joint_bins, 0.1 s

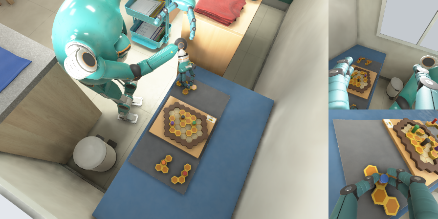R joints 54 -19 -12 80 -54 -109 137, 531 -74 47, 36 -58 -73, -61 -74 28, 15, tips 0 -16 145, 12 16 146, -12 16 147. L joints 93 47 -32 101 -57 59 -105, 425 -73 460, -16 -94 -29, -98 11 19, 126, tips 0 75 145, 12 -74 147, -12 -74 147. Torso joints 440. Base. Camera 491 -636 1017, -7 36 -93, 98 19 0

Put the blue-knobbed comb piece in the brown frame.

128 128 128 128 128 128 128 12 128 132 126 128 126 127 128 125 127 128 128 128 128 128 128 128 255 128 128 128 128 128 128 128 128 128 128 128 128 128
